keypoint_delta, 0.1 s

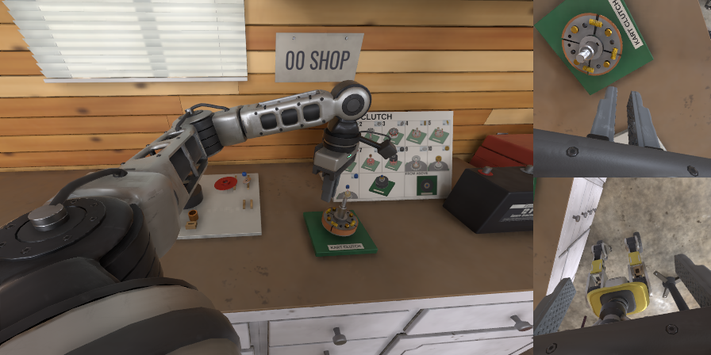R 285 15 15, 0 100 0, 64 0 -77, 110. L 145 287 374, 0 100 0, -65 0 -76, 13. Base. Head 50 33. Camera 448, 0 54 84, 100 0 0

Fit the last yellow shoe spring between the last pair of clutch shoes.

R500500500 L443499504502499498497499502 B500500500
